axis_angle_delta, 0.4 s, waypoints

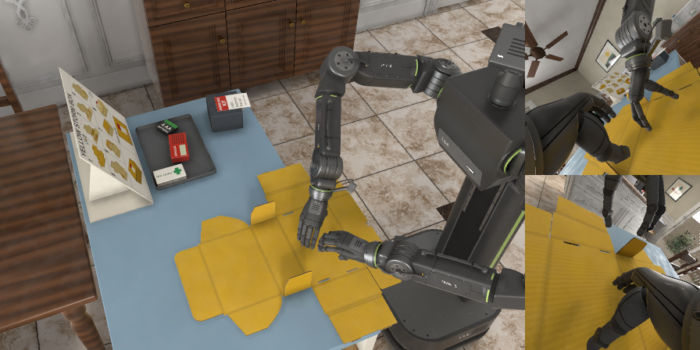R 548 -13 850, -5 -5 -100, 70 71 -7, 81, tips 13 -11 103, 18 89 104, 4 90 105, -10 90 102, -24 88 86. L 561 99 925, 34 -42 -84, -52 67 -54, 49, tips 12 -8 104, 18 -70 106, 3 -70 105, -10 -70 102, -23 -72 92. Base. Camera 1000 731 2046, -24 -62 -74, -93 37 -1

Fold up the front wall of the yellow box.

right position: 1.8 -1.9 0.0; rotation: -0.01 0.02 1.00 16.2; thumb: 0.0 0.0 0.0; index: 0.0 0.1 0.0; middle: 0.0 0.0 -0.1; ring: 0.0 0.0 0.0; little: 0.0 0.0 0.0
left position: -8.5 -1.9 -2.7; rotation: -0.74 -0.43 0.52 5.9; gripper: 4.9; thumb: 0.0 0.0 0.0; index: 0.0 0.0 0.0; middle: 0.0 0.0 0.0; ring: 0.0 0.0 0.0; little: -0.1 0.0 0.1
base: 0.0 0.0 0.0
